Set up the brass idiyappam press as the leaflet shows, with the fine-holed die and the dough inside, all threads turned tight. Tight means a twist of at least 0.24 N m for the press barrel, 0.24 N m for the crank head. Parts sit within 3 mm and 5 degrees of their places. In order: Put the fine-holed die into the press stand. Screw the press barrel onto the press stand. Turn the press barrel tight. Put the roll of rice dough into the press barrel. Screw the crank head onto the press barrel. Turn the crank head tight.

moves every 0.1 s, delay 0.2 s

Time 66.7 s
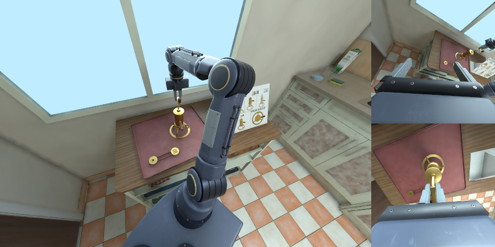C551 R494611388500600500597500522014e534542322 L395560243489566574583464544110e477535189 E453549

R500500498
hold
hold
R500500499500513500500
R500500499500527500500
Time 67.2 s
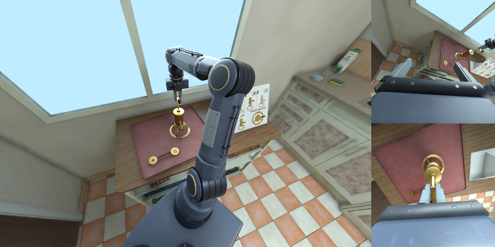C551 R494611389500600500597500522014e534542322 L395560243489566574583464544110e477535189 E453549

R500500499500542499500
R500500499500550499500
R500500499500556499500
R500500499500556500500
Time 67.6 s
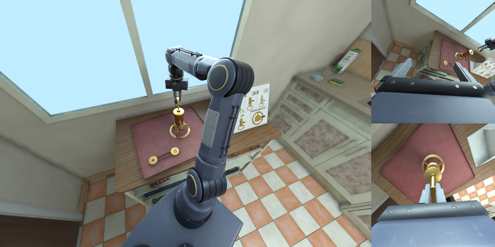C551 R494611389500600500597500476014e533542322 L395560243489566574583464544110e477535189 E453549

R500500499500556499500
R500500499500555499500
R500500499500555500500
R500500500500556499500
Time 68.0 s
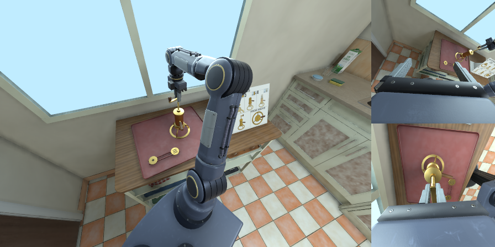C551 R494611389500600499539499408014e531541321 L395560243489566574583464544110e477535189 E453549

R500500500500556499500
R500500500500557499500
R500500500501558499500
R500500500501556499500
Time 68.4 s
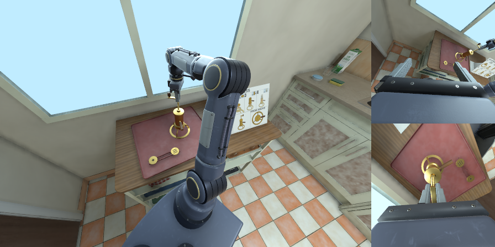C551 R494611389500600499468499405014e530541321 L395560243489566574583464544110e477535189 E453549

R500500500500557499500
R500500500500557500500
R500500500500555500500
R500500500500555500500
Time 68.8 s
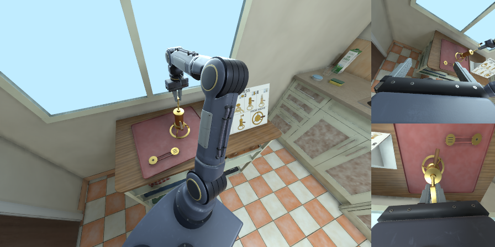C551 R494612389500600499405500470014e528540320 L395560243489566574583464544110e477535189 E453549

R500500500500557499500
R500500500500556499500
R500500500500557499500
R500500500501556499500
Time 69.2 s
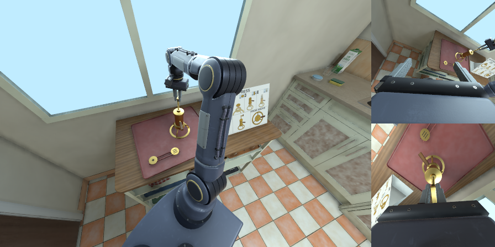C551 R494612389500600499413501550014e526540319 L395560243489566574583464544110e477535189 E453549

R500500500501556499500
R500500500501557499500
R500500500501557499500
R500500500501556499500
